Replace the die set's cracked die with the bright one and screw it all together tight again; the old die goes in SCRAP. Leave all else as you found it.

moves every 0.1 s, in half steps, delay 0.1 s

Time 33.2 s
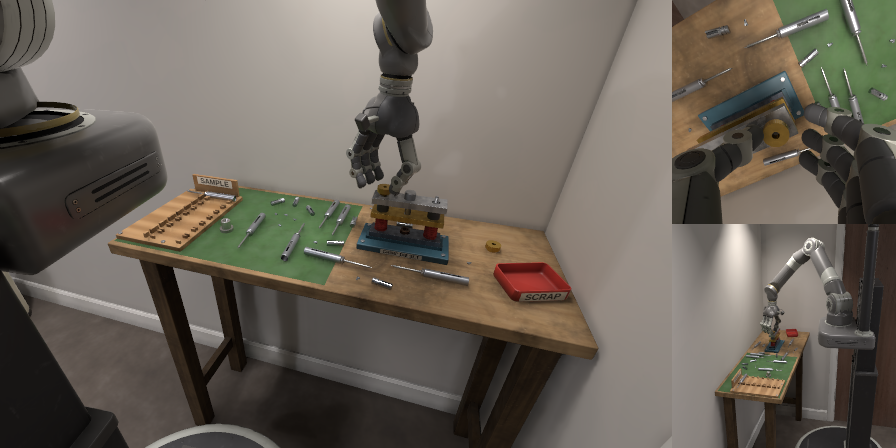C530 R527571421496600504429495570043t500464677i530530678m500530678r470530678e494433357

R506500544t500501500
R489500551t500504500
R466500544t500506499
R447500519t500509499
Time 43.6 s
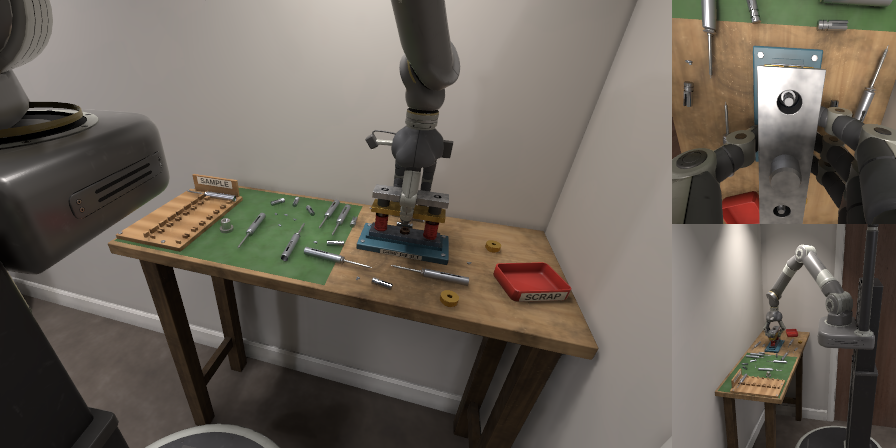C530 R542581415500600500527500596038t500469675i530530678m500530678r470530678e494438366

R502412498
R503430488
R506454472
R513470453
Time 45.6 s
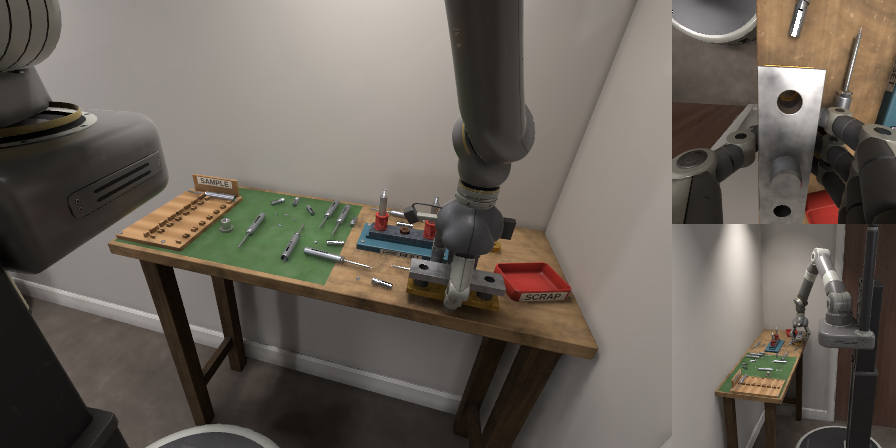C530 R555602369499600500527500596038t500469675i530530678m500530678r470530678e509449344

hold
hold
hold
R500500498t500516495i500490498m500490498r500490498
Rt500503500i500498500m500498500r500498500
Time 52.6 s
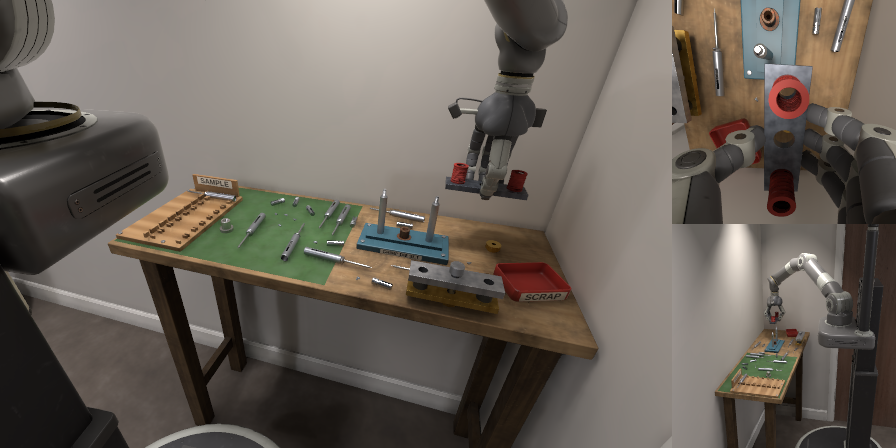C530 R583572413499600500527501596038t500469675i530530678m500530678r470530678e509461365

R550584497
R532586498
R520580501
R510562501
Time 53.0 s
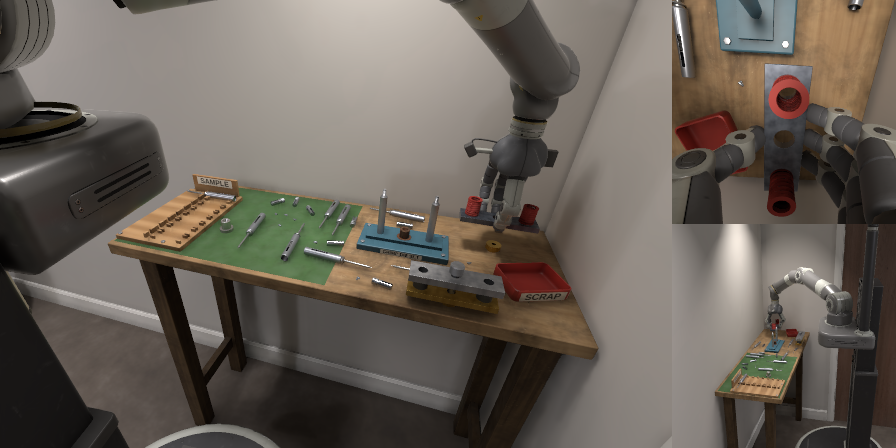C530 R592591412499600500527501596038t500469675i530530678m500530678r470530678e514482368

R504544502
R502526502
R500516500
R500504500
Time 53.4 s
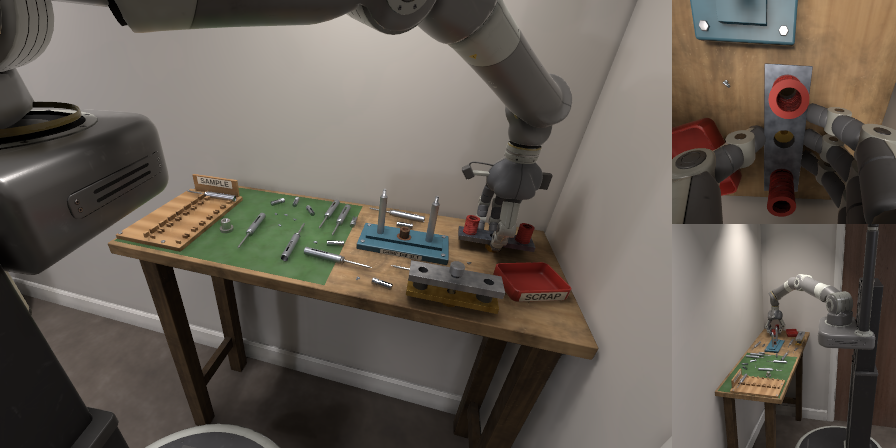C530 R592600412499600500527500596038t500469675i530530678m500530678r470530678e514489369

hold
hold
R498500500t500520494i500488497m500489497r500488497
Rt500507498i500496499m500496499r500496499
Rt500499500i500501500m500501500r500501500
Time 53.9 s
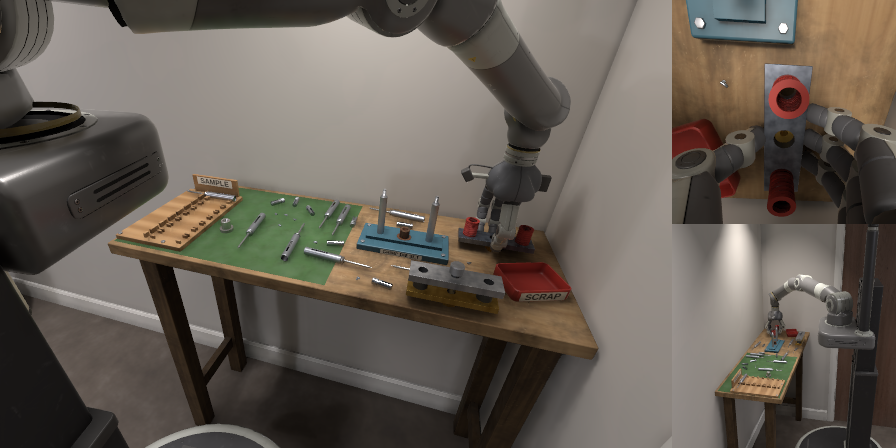C530 R592601412500600500527500596038t500468675i530530678m500530678r470530678e514489369

R500494500t500498500i500502500m500502500r500502500
Rt500497500i500503500m500503500r500503500
R498496500t500497500i500504500m500504500r500504500
R496482500t500494500i500506500m500506500r500506500
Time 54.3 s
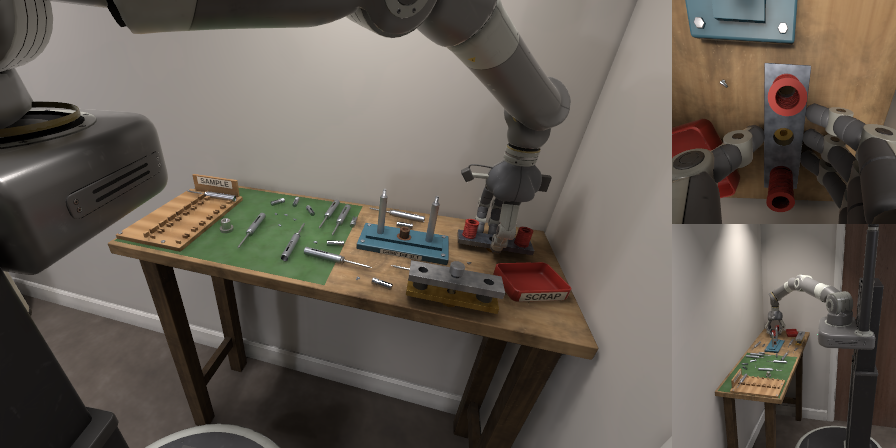C530 R592600412500600500527500596045t500465675i530533678m500533678r470533678e514489369

R492460500t500503501i500496500m500496500r500496500
R478434499t500502500i500497500m500498500r500497500
R462420500t500506499i500495499m500496499r500495499
R448416503502500500500t500504500i500497500m500497500r500497500e479390479
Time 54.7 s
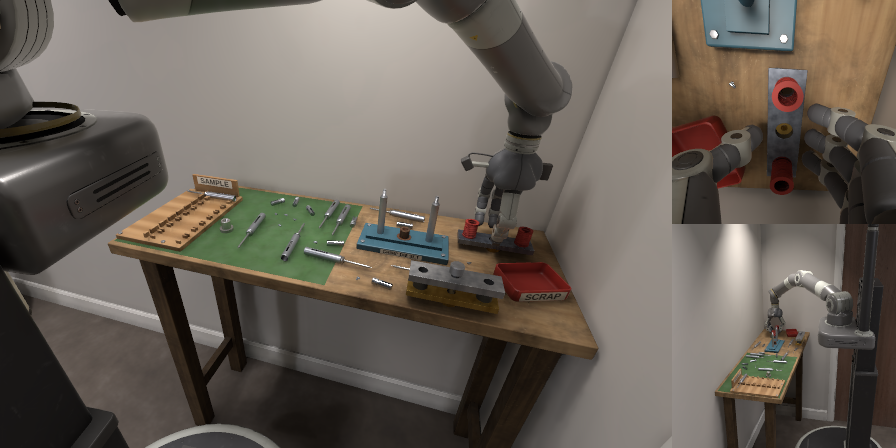C530 R588587413500600500527500596043t500466675i530532678m500532678r470532678e512473367

R434420504t500502500i500499500m500499500r500499500e471390476
R424430502502500500500t500501500i500498500m500498500r500498500
R414442505t500501500i500499500m500499500r500499500
R406458505502500502500t500504500i500497500m500498500r500497500
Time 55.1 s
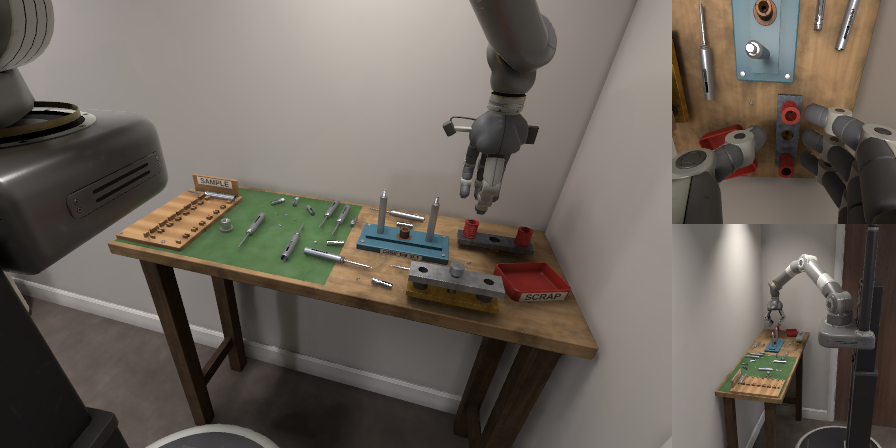C530 R572572414502600502527497596039t500468675i530530678m500530678r470530678e504449362

R402474506502500502500t500501500i500499500m500500501r500499500
R402502506502500500500t500503500i500498500m500498500r500498500
R406528507t500499500i500501500m500499500r500501500
R426560504502500502500
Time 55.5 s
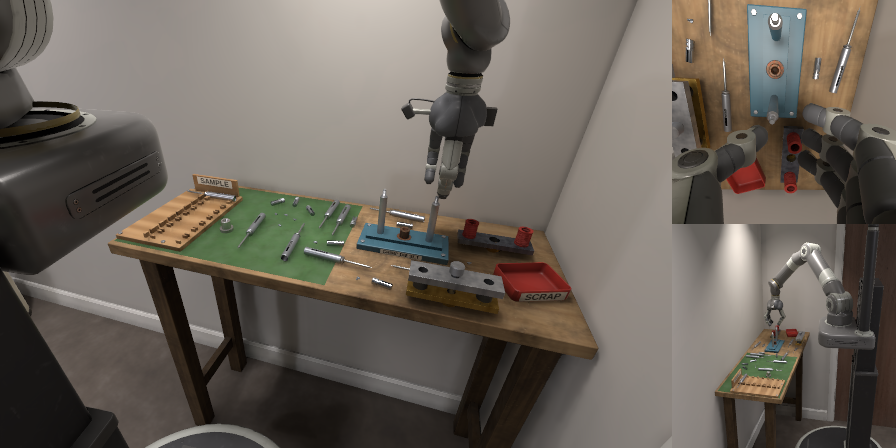C530 R553570415502600504527495596036t500470675i530528678m500529678r470528678e495437362

R446582503i500501500
R468594500
R482590501
R492568500
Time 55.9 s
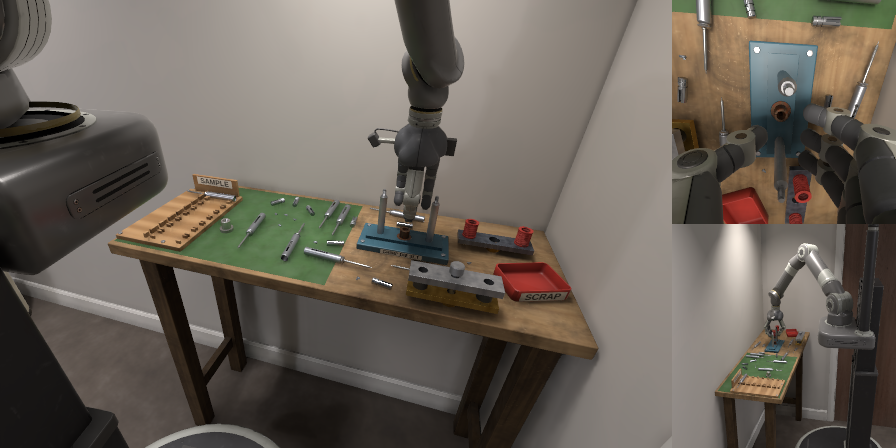C530 R542591415501600505527495596036t500469675i530529678m500529678r470529678e499444367

R498544500t500503500i500496500m500496500r500496500
R500522500t500511500i500488500m500488500r500488500
hold
R500500500t500502500i500499500m500499500r500499500
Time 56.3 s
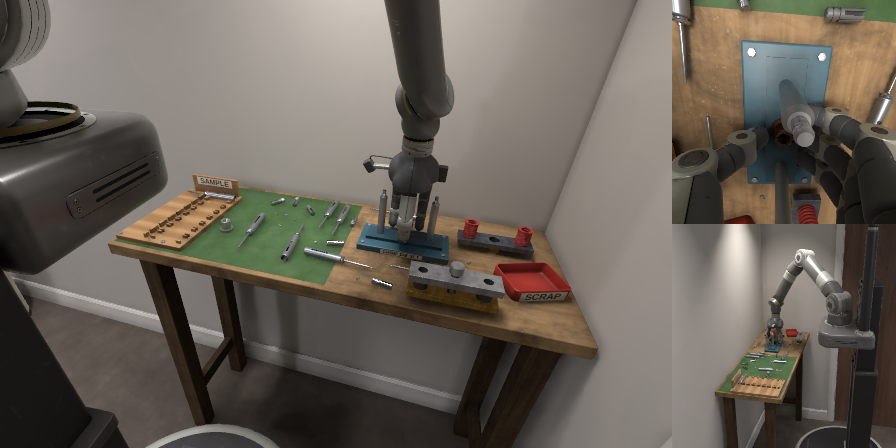C530 R542597415501600505527495596021t500476675i530521678m500520678r470521678e500448369

Rt500505499i500498499m500498499r500498499
Rt500507498i500498499m500496499r500498499
Ri500496499m500495499r500495499
hold
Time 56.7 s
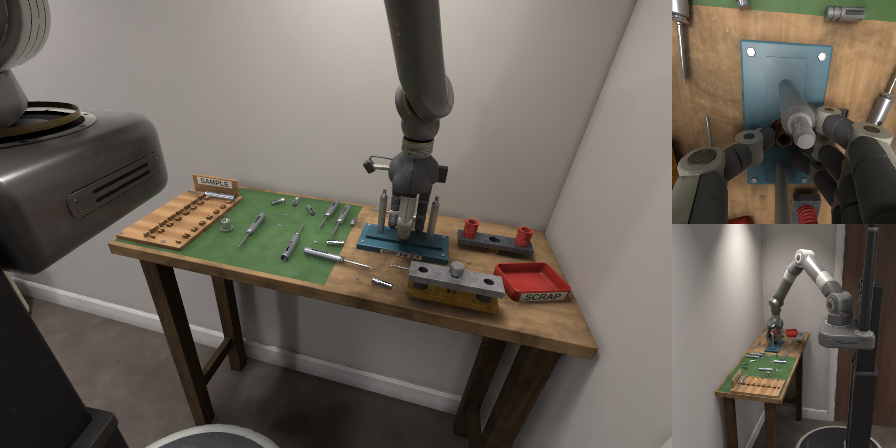C530 R542597415501600505527495596018t500479675i530519677m500521678r470518677e501448369

Rt500505498i500498499m500494498
Ri500498500
Rr500499500
R500496500
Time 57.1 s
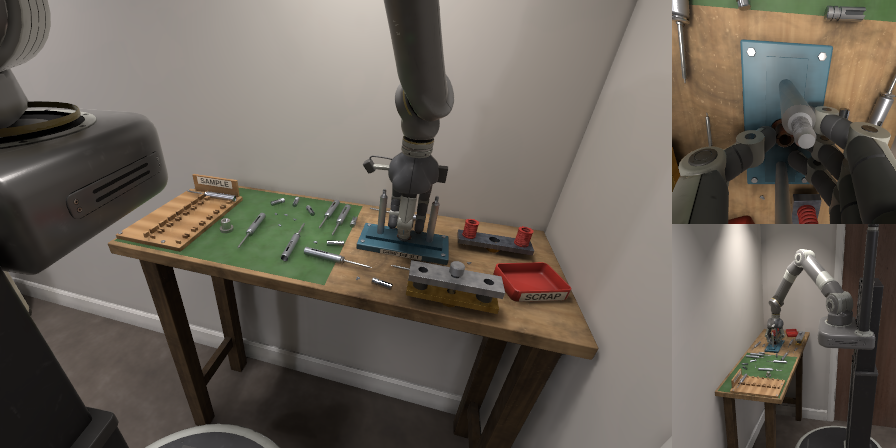C530 R542597415501600505527495596018t500480675i530516677m500521678r470516677e501448369

R500480500t500505499
R500456500m500493498
R500426500
R500404500
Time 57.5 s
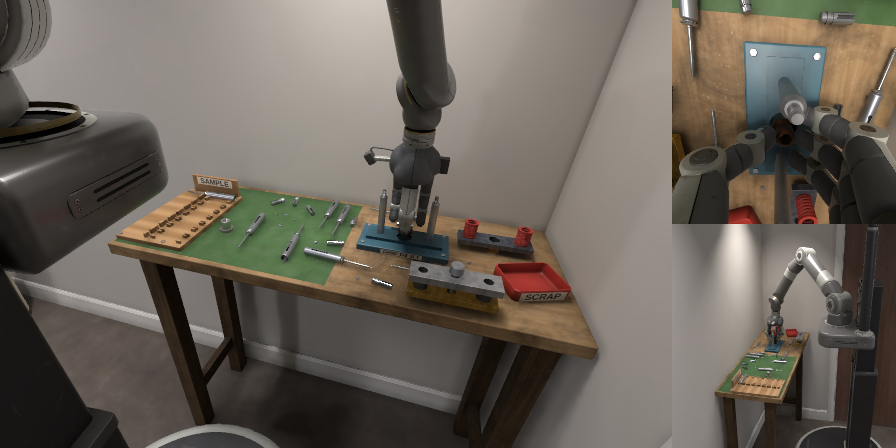C530 R542585415502600505527495596018t500480675i530516677m500521678r470516677e497442367

R504394496500502500500
R515396489502504502500e474448457
R537416478504510504500e493468450
R562440464508516504500
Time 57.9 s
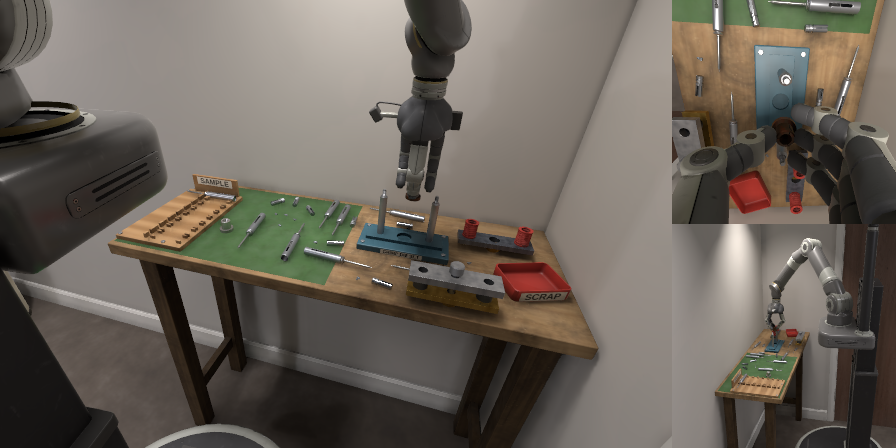C530 R548565412501600508532492594018t500480675i530516677m500521678r470516677e492431358

R582472453510522505500
R589496447512524505500
R591518447512526503500
R591530447512526501500
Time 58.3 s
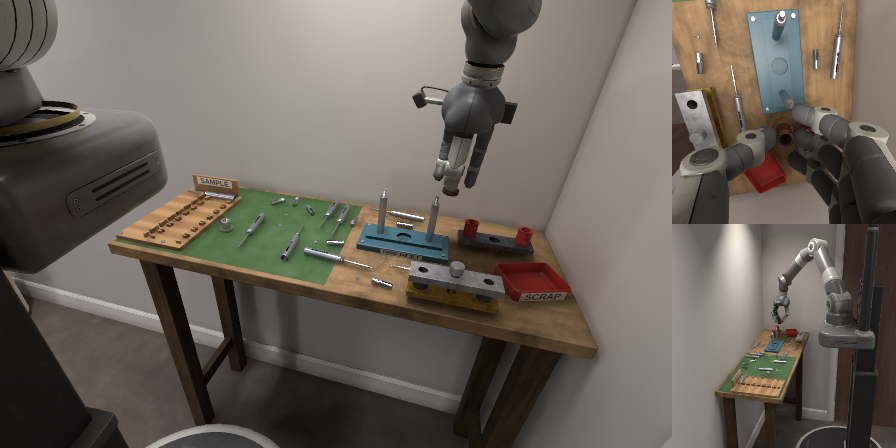C530 R565564402500599515547486587018t500480675i530516677m500521678r470516677e499436348

R587540449512524501500
R583544449512524501500
R579552451512524499500
R578558454512522497500
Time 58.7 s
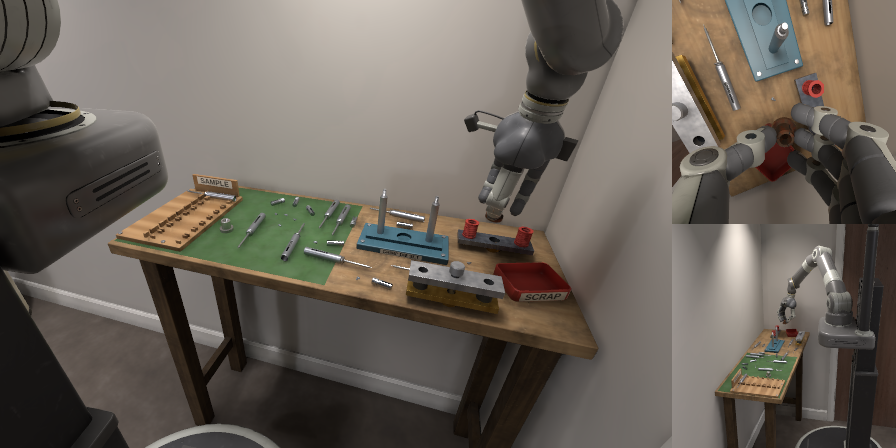C530 R583574392502597524563480575018t500480675i530516677m500521678r470516677e509449340

R572564458510520497500
R562566462510518497500
R541558476506514498500
R521544487504508498500
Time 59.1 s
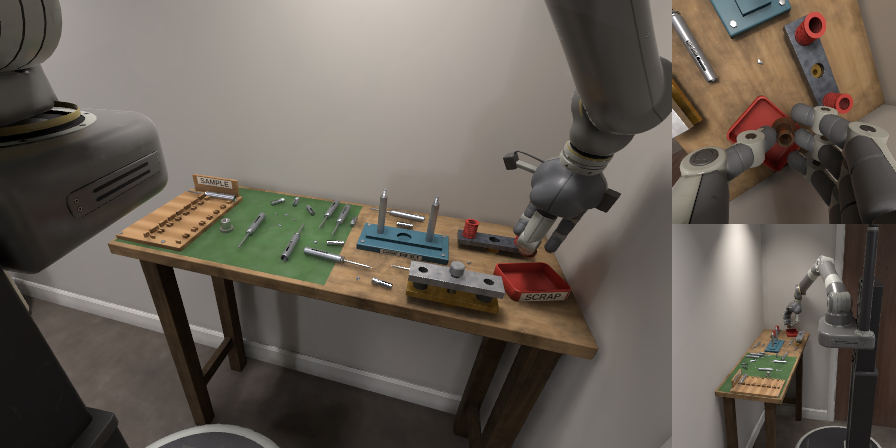C530 R597588384506595529572476565018t500480675i530516677m500521678r470516677e517464335

R508522498
hold
hold
hold
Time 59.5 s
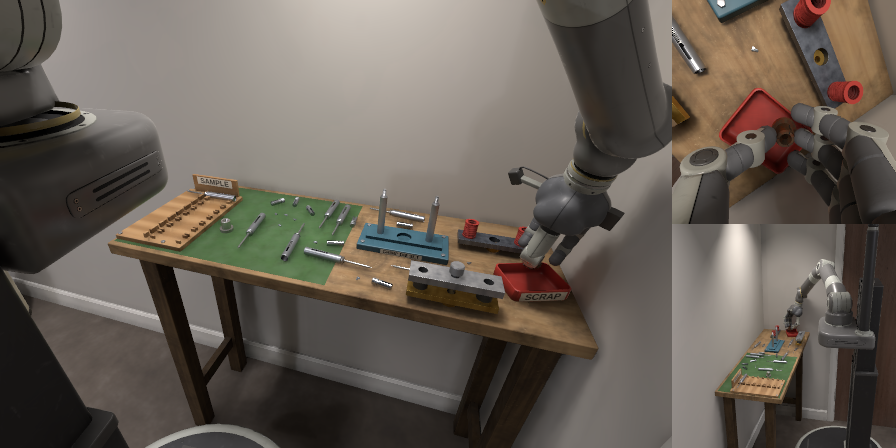C530 R598591383507595530573474564018t500480675i530516677m500521678r470516677e518467335

R495504490
R495508480
R495514482
R497518490
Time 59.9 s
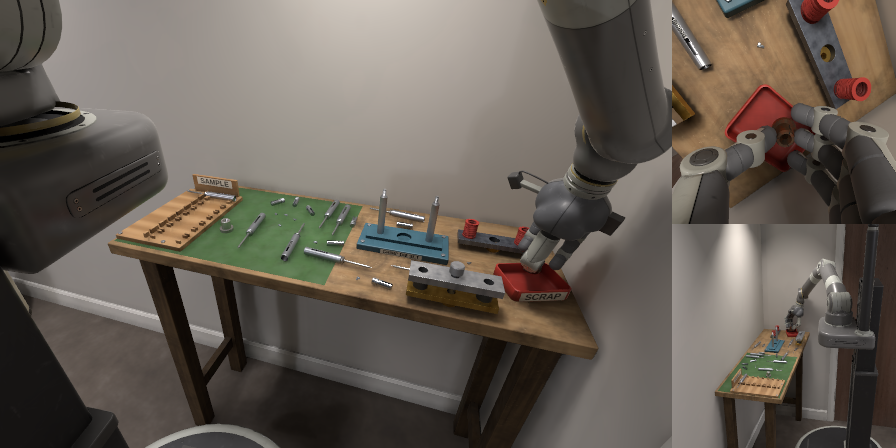C530 R597593380507595530572474564018t500480675i530516677m500521678r470516677e518467333

R498522498
R500522500
R498522500i500499500m500492498r500499500
R500518500t500504499m500494498
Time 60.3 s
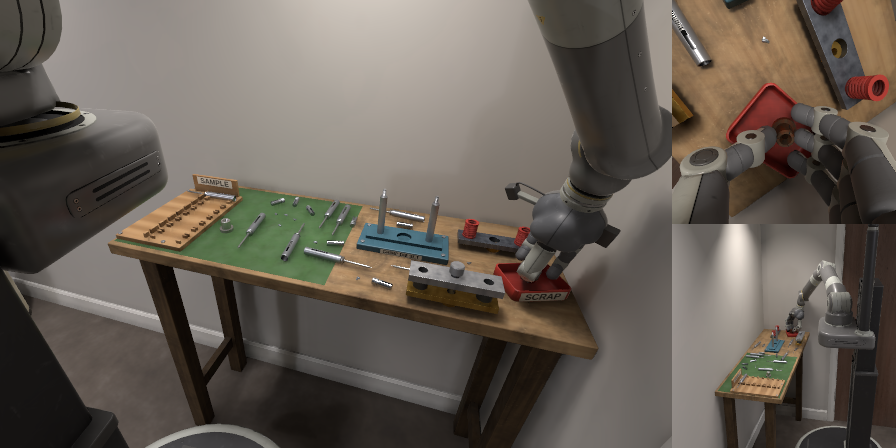C530 R597598380507595530572475564018t500480675i530516677m500521679r470515677e519470333

R500510500t500501500m500498500r500499500
R500504498t500499500i500501500m500501500r500501500
Rt500498500i500503500m500502500r500503500
Rt500497499i500505500m500503499r500505500
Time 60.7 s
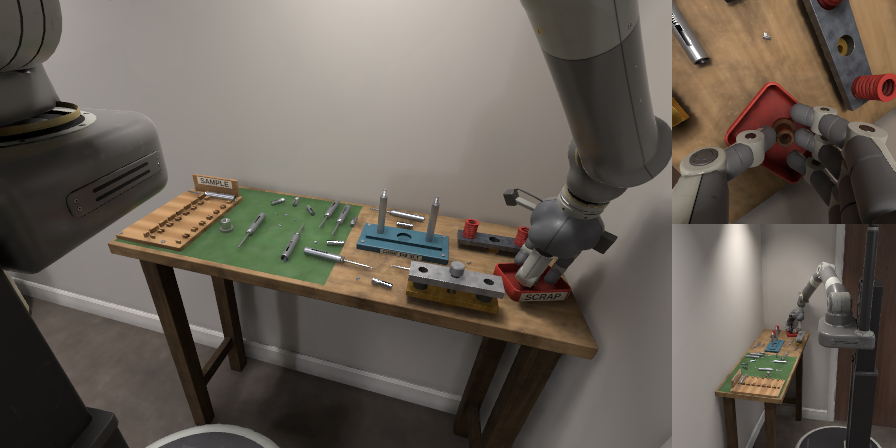C530 R597599380507595530572474564020t500479676i530516677m500522679r470516677e519472333

Rt500495499i500506500m500504499r500506500
Rt500495500i500506501m500503500r500506501
Ri500505501r500505501
Rr500504501
